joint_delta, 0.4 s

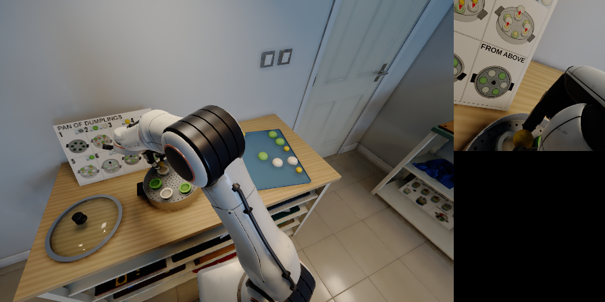R joints -33 27 96 -60 51 73, 661 275 111, 0 -1 -100, 92 -39 1, 11, tips 22 44 177, 22 90 178, 10 64 89, -15 61 80, -31 59 72. Torso joints 528. Base. Camera 20 134 748, 69 -21 -70, -29 -96 0

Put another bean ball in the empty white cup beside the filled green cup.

R500510512489482529489t501507499i501494499m500500500r500500500l501500500 B500500500
